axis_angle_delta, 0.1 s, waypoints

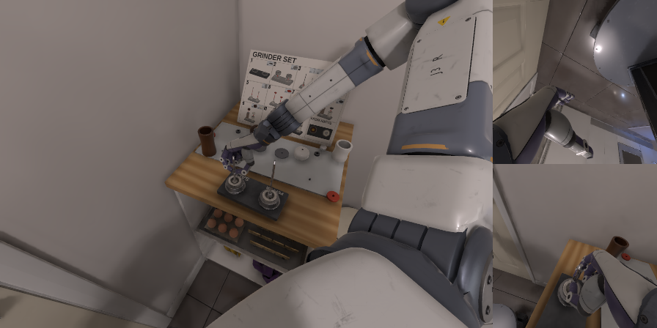R 453 -256 948, -19 38 -91, 90 43 -1, 2, tips 18 34 106, 19 57 108, 7 44 67, -10 41 60, -21 41 54. L 118 215 583, -98 2 -21, -20 -46 87, 96, tips 15 12 123, 21 -106 124, 4 -106 125, -13 -107 122, -28 -104 102. Base. Head -37 47. Camera 114 -49 1411, 55 -41 -73, -60 -80 0

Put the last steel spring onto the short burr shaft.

right position: 0.0 0.0 -3.6; rotation: -0.27 -0.80 -0.53 0.3; gripper: 0.0; thumb: 0.0 0.3 -0.1; index: 0.0 -0.3 -0.1; middle: 0.0 0.0 0.0; ring: 0.0 0.0 0.0; little: 0.0 0.0 0.0
left position: 0.0 0.0 0.0
base: 0.0 0.0 0.0
head: -0.3 0.1
